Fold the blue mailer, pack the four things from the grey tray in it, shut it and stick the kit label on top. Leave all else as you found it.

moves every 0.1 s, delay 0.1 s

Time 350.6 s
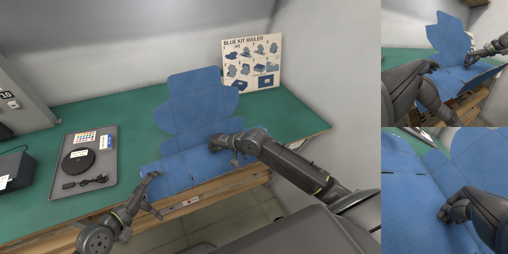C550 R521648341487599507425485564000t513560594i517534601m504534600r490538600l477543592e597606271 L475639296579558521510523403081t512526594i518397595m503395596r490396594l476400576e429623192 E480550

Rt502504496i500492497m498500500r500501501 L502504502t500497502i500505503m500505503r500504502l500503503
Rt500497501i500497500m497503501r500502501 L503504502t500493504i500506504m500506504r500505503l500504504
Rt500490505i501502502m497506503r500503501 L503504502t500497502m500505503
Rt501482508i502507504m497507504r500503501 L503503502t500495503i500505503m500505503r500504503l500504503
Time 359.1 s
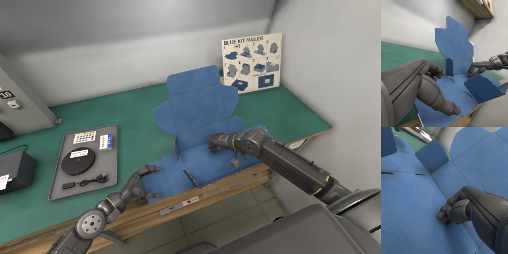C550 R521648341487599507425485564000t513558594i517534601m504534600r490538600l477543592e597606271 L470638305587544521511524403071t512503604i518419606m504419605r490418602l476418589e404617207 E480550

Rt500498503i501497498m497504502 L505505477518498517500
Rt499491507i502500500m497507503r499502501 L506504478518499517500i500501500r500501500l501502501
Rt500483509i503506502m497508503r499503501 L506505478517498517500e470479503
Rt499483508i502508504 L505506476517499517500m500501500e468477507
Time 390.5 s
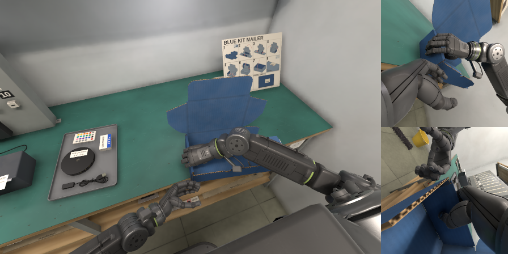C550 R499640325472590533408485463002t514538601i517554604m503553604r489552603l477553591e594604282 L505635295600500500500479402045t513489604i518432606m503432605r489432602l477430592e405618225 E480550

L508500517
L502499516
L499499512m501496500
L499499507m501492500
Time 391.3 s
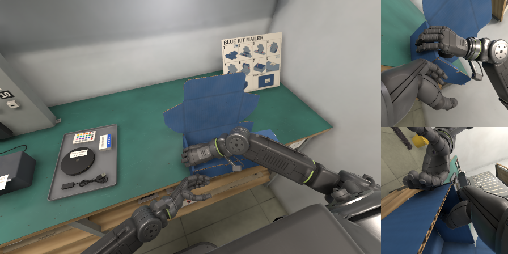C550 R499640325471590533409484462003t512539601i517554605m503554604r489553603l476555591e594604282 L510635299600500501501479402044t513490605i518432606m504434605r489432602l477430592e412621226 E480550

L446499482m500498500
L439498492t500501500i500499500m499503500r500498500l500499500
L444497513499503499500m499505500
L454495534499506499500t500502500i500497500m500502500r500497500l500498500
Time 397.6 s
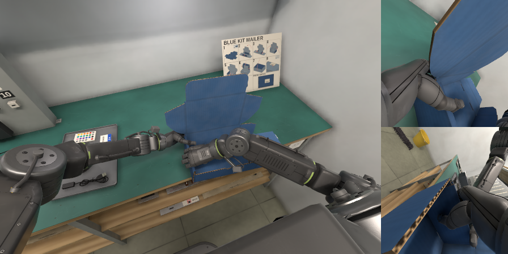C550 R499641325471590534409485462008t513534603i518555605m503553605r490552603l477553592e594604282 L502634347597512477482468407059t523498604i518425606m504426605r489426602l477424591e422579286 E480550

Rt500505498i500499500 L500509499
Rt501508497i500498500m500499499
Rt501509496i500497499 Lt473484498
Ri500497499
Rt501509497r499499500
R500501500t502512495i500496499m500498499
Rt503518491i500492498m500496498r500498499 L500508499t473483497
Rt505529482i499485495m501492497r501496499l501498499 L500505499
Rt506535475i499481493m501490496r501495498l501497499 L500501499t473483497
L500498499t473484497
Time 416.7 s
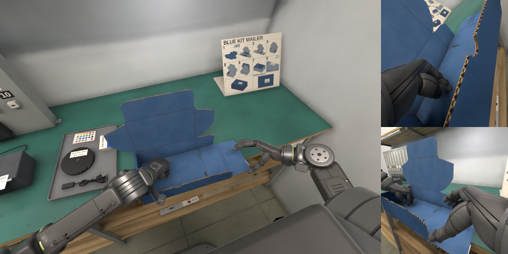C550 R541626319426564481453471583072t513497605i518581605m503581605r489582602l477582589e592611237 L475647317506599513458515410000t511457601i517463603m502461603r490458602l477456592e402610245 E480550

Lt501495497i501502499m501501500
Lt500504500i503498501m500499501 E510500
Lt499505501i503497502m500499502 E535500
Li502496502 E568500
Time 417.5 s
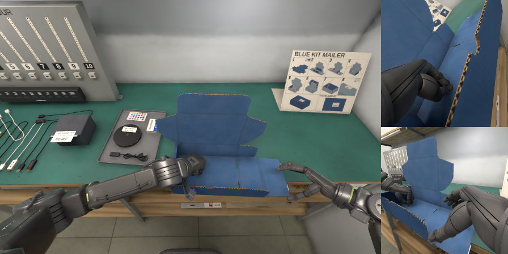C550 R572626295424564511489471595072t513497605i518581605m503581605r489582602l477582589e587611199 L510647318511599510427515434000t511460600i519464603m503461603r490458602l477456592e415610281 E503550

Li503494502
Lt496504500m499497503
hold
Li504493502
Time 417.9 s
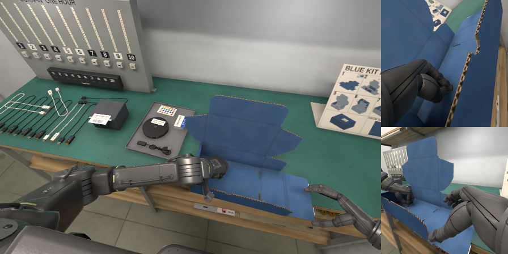C550 R581626283427564523504471596072t513497605i518581605m503581605r489582602l477582589e581611185 L524647315512599509417515446000t511461599i519464603m503462603r490458602l477456592e424610293 E512550

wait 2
R497515501 Lt495503500
R493529503500501500500 Lm499496503
R482536508
R471532512
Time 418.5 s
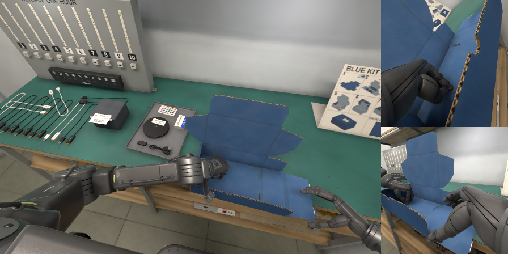C550 R580632283427564523505471595072t513497605i518581605m503581605r489582602l477582589e580612186 L524647315512599509417515446000t511461599i520464603m503462603r490458602l477456592e424610293 E512550

R464521518500500500500
R463511524500500502500
R475504533499500504500
R488501540499499506500
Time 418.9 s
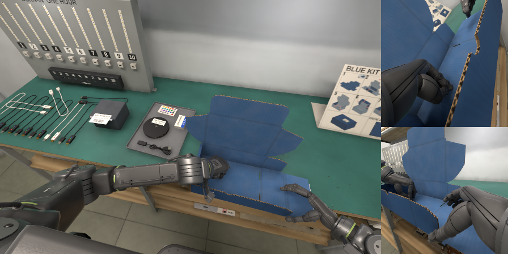C550 R570639289426563523505471596072t513497605i518581605m503581605r489582602l477582589e575616189 L524647315512599509417515446000t511461599i520464603m503462603r490458602l477456592e424610293 E512550

R493500544498499509500
R489501544498499511500
R478502538498499512500 Lt496504501
R469502531498498512500
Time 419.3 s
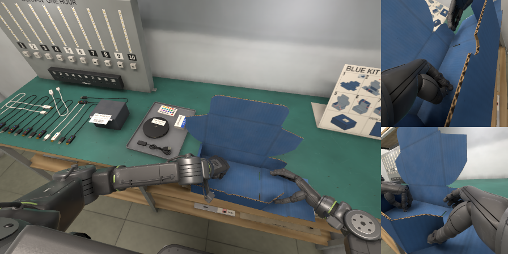C550 R566639303419555521507473596074t513495604i518581605m503581605r489582602l477582589e577620201 L524647315512599509417515446000t511461599i520464603m503462603r490458602l477456592e424610293 E512550

R462502518497497512500t500503501
R459502508497495511500t500504501
R460503498496490509500
R464502492495485506500
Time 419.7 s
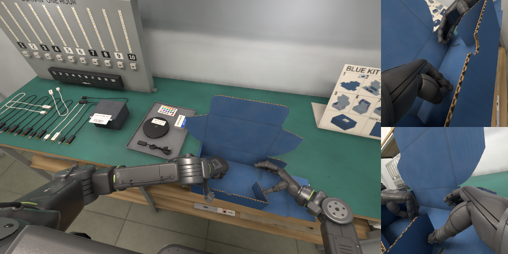C550 R554639309412545516506477597072t512497605i518581605m503581605r489582602l477582589e574624208 L524647315512599509417515446000t511461599i520464603m503462603r490458602l477456592e424610292 E512550

R472502490495484504500t501502500
R480502490496486502500
R489501493t501500500
Rt501499500
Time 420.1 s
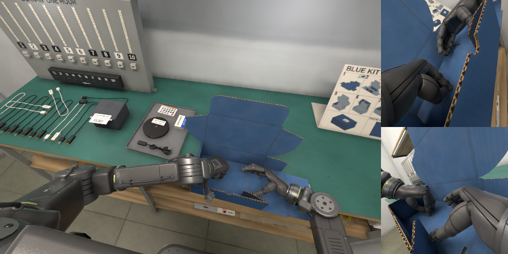C550 R545640306409541499491482598069t512500605i518581605m503581605r489582602l477582589e574624211 L524647315512599509417515446000t511461599i520464603m503462603r490458602l477456592e424610292 E512550

R498500498t501498500 Lm498496504
R500500500t502497499
R507499504501505500500
R516498508503510499500t501497499 Li504492503
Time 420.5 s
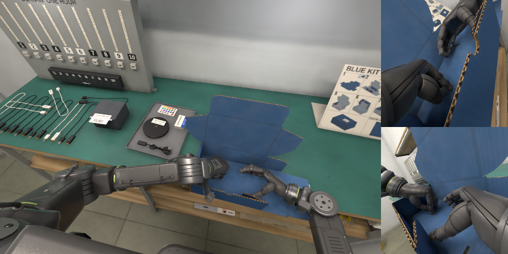C550 R544640305409541497489482598070t513499605i518581605m503581605r489582602l477582589e574624212 L524647315512599509417515446000t511462599i520464603m503462603r490458602l477456592e424610292 E512550

R530497510504515496500t501497500
R542497509505516493500
R554495503502514490500t500498500
R562494496498509488500 Lm499495503
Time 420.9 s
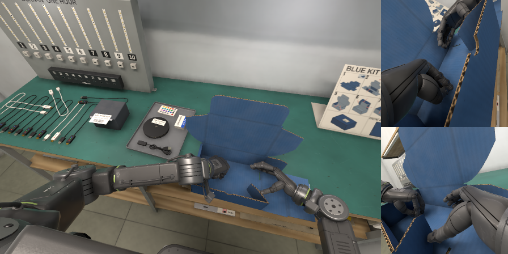C550 R555639308411545512503478598073t514496604i518581605m503581605r489582602l477582589e574624210 L524647315512599509417515446000t511462599i520464604m502462603r490458602l477456592e424610293 E512550

R566492490493505487500t499501500
R567491488489502487500
R564496497488501488500
R558501510490501490500
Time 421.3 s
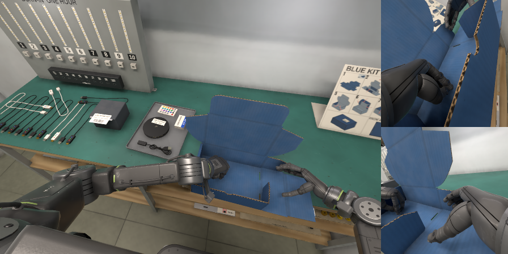C550 R576638305419558513506485599072t513496604i518581605m503581605r489582602l477582589e585619207 L524647315512599509417515446000t511461599i520463604m503462603r490458602l477456592e424610293 E512550

R539508525493500493500
R515511534
R487510530
R468505519
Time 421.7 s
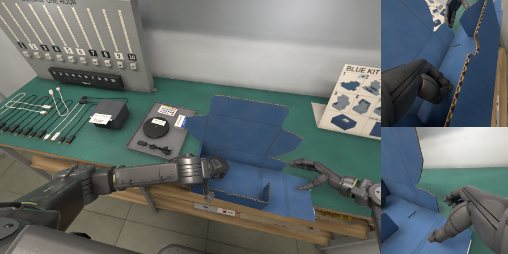C550 R588640312423564508505493600072t513497604i518581605m503581605r489582602l477582589e594614216 L524647315512599509417515446000t511461599i520463604m503462603r490458603l477456592e424610292 E512550

R463502500500501499500
R467500482501502500500
R474500468
R476499462501502500500
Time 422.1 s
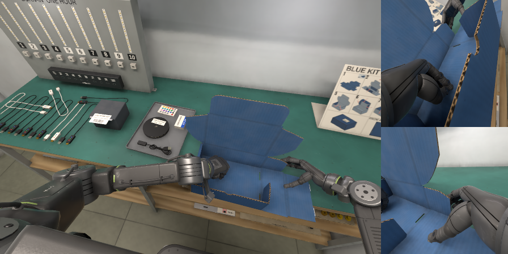C550 R578641312424564509506493600072t513497604i518582605m503581605r489582602l477582589e591617216 L524647315512599508417515446000t511461599i520463604m503462603r490458603l477456592e424610292 E512550

R472499465501502500500
R464500473
R458500485501502501500i500497501
R455500497501502501500e475509490
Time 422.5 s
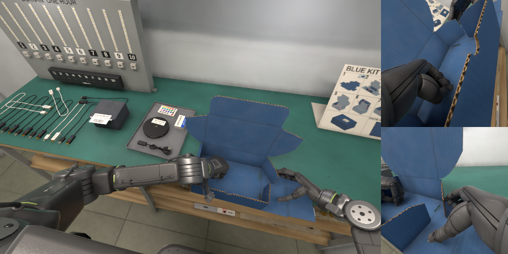C550 R568641302425565512509492599074t513497604i517584605m503581605r489582602l477582589e586617202 L524647315512599508417515446000t511461599i520463604m503462603r490458603l477456592e424610293 E512550

R456501509504505503500i500496501
R460503518507507504500
R467504523511511506500i501498500
R474505524514513507500
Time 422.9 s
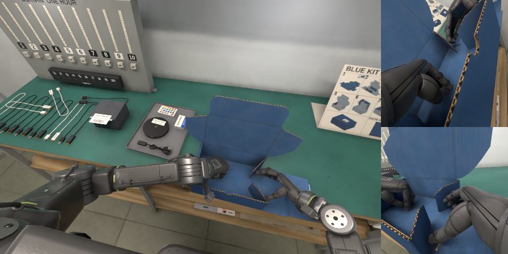C550 R555642305424562520515487598072t511496604i517580606m503581605r489582602l477582589e577620200 L524647315512599509417515446000t511461599i520463604m503462603r490458603l477456592e424610293 E512550

R483505521513512507500i501501500
R489505516511510505500
R495504510t502500500i500502500m500501500
R498502505
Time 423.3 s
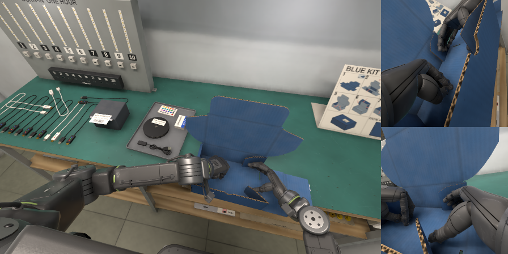C550 R549643312423552537528475593071t512497604i518580606m503581605r489582602l477582589e565624202 L524647315512599509417515446000t511461599i520463604m503461603r490458603l477456592e424610293 E512550

Rm500502500
R499500502
Rm500503500
Rt499500500m500504500
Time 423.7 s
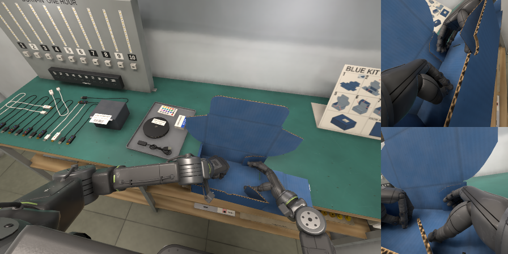C550 R549643313424551540530474592071t513497604i518581606m503580605r489582602l477582589e563625202 L524647315512599509417515446000t511461599i520463604m503461603r490458603l477456592e424610293 E512550

hold
hold
R500501501m500505500
R500501500t500499500
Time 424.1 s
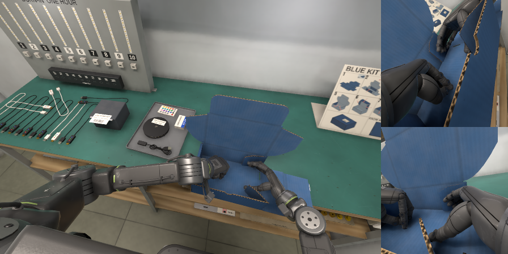C550 R549643313424551540530474592070t513498604i518581606m503580606r489582602l477582589e563625202 L524647315512599509417515446000t511461599i520463604m503461603r490458603l477456592e424610293 E512550

R504499495496496499500m500505499
R508497489493493497500
R514495482488489494500t500497500
R521494475486487493500t500496500
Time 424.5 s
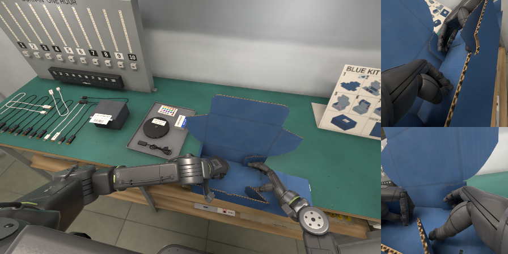C550 R550643311423554534526477594071t513499605i518581606m503584605r489582602l477582589e565624201 L524647315512599508417515446000t511461599i520463604m503461603r490458603l477456592e424610292 E512550

R534494473487487493500t500497500m500501500
R547494474490489495500t500503500i500499500m500499500
R559492478493493497500t500512501i500495501m500495501e538481494
R563489481497497498500t501522500i499490501m500493500
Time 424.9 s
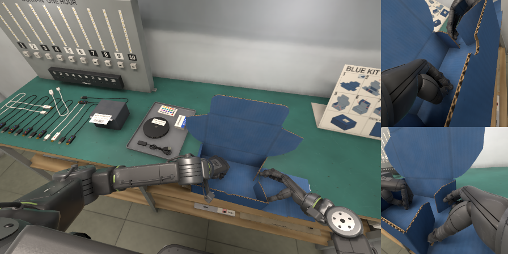C550 R561641301424563516512489599072t512498605i518581606m503584605r489582602l477582589e579619199 L524647315512599509417515446000t511461599i520463604m503461603r490458603l477456592e424610292 E512550

R562487482502499497500t500497499i500502499m500498500
R555488480506501495500t500491499i500505499r500499500
R538494476512501492500t500487499i500506499
R520500473516501489500t500495499i500501500l500499500
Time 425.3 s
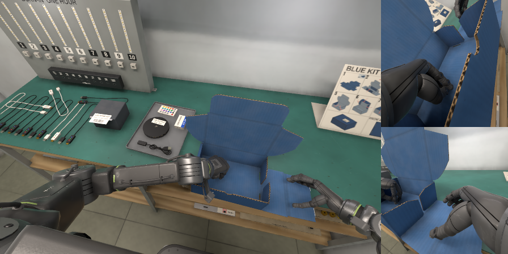C550 R581637295427566517511487599067t513501605i518580606m503581605r489582602l477582589e587614196 L524647315512599508417515446000t511461599i520463604m503461603r490458603l477456592e424610293 E512550

R507504472519502487500
R500506471519502486500t500499500i500501500m500499500l500499500
R499507471519502486500t500501500i500499500
R498508471520502486500t500501500i500501500r500499500
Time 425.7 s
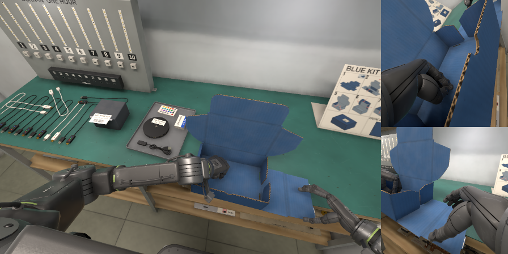C550 R584638286437571532509465593070t513498605i518581606m503581605r489581602l477581589e578614187 L524647315512599509417515446000t511461599i520463604m503461603r490458603l477456592e424610293 E512550

R498508471520502486500t500506500i500498500m500499500 Lt496504501
R498508471520502486500t500501500i500499500r500499500l500500501
R498508472520501486500t500499500e463499487
R498508472520501486500t500498500i500499500m500499500r500499500l500499501e470496487
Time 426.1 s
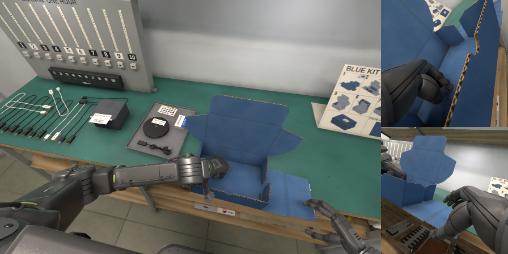C550 R584641277450571550504444583066t513501605i518579606m503580605r489580602l477581589e563615181 L524647315512599509417515446000t511461599i520463604m503461603r490458603l477456592e424610293 E512550

R498508472520501486500e476493487
R498511472519502487500l499500500e480493488
R498521475517501488500l500499500e489495492
R499536479514501490500e499498498
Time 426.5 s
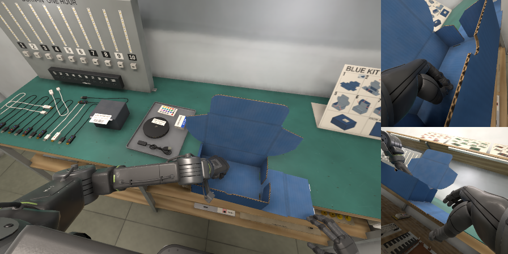C550 R584643268461565566495427568067t513500605i518579606m503579605r489580602l477580590e554613177 L524647315512599509417515446000t511461599i520463604m503461603r490458603l477456592e424610293 E512550

R499550486509500494500e513502504
R500558493505500497500e523505510
R502549505l499503499e525508515
R504534514
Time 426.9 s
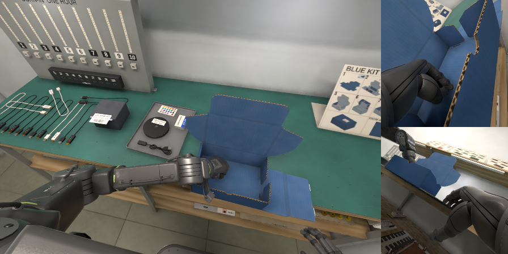C550 R583659264466559573490420560067t513500605i518579606m503579605r489580602l478577591e556613177 L524647315512599509417515446000t511461599i520463604m503461603r490458603l477456592e424610293 E512550

R504517515
hold
hold
hold
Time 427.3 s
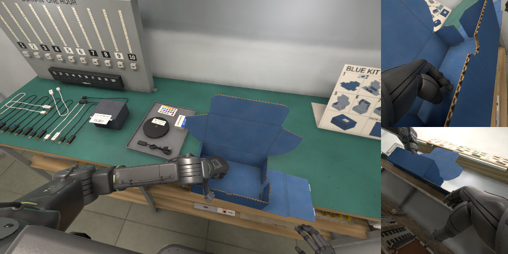C550 R585665268466559573490421560067t513500605i518579606m503579605r489580602l477580590e561616182 L524647315512599509417515446000t511461599i520463604m503461603r490458603l477456592e424610293 E512550

R500500501
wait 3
R501501500
hold
Lm499496503
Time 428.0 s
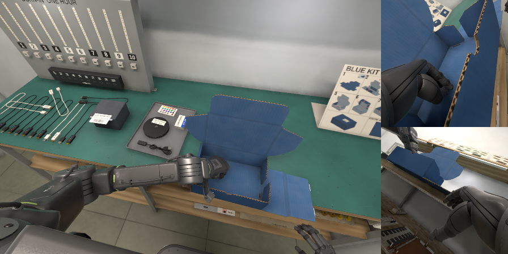C550 R585665268466560573489421560067t513500605i518579606m503579605r489580602l477580590e561616182 L524647315512599509417515446000t511461599i520463604m503461603r490458603l477456592e424610293 E512550

hold
hold
R502500510
R504499519
R506499527
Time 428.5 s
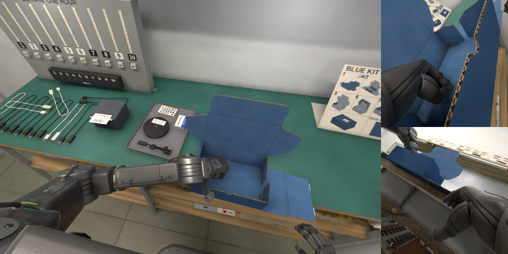C550 R585665269466560573489421560067t513500605i518579606m503579605r489580602l477580590e561616183 L524647315512599509417515446000t511461599i520463604m503461603r490458603l477456592e424610293 E512550

R507496529
R505487525
R503476520500500499500e509497499
R501465514502496498500
